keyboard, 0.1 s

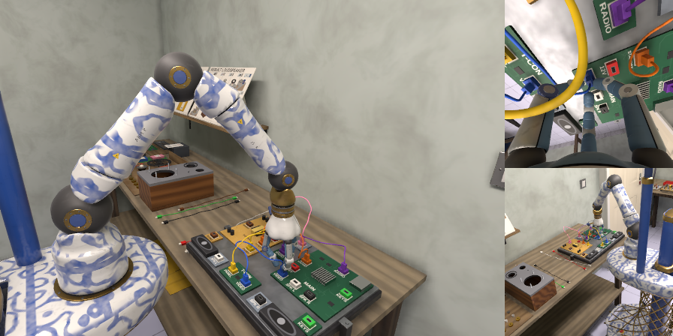R 95 495 650, 5 100 -2, 96 -6 -27, 16, tips 0 -17 148, 14 8 147, -14 8 146. Base. Camera 588, 1 33 95, 100 -2 0

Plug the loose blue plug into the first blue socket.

> z10 thumb 0 -2 0 index 2 2 0 middle -2 1 0
